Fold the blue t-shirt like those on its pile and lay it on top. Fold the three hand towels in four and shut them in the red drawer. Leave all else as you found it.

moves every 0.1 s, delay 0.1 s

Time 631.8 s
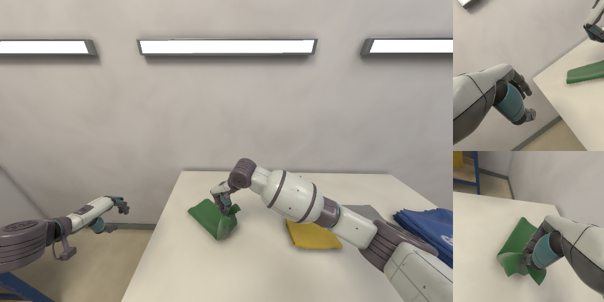C530 R496644369512599489426517566000t521541654i530561654m510562655e609607308 L395632347507593537482538409037t521471653i530413654m506413655e328538219 E500530

R478505520495500494500
R477507520495500494500
R477511519495500493500
R479511518496500494500
R484509514497500496500
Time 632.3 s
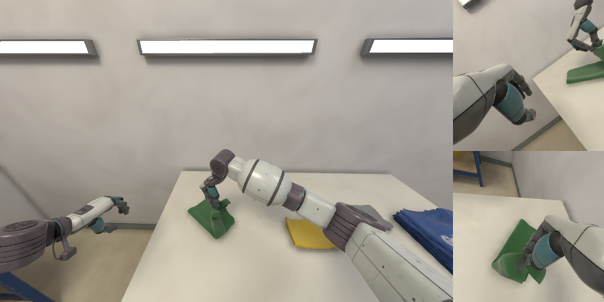C530 R485647380524595479429532563000t521541654i530560654m510562654e588604320 L395632347507593537482538409037t521471653i530413654m506413655e328538219 E500530

R490507509498500497500
R496503504
hold
hold
hold
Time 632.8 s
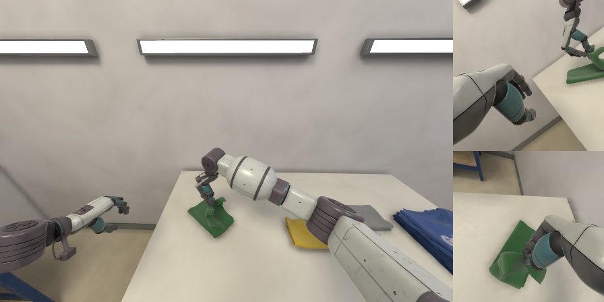C530 R480650384528593475431538562000t521541654i530560654m510562654e579602323 L395632347507593537482538409037t521471653i530413654m506413655e328538219 E500530

hold
hold
hold
R496503503499500499500
R492507507497500497500
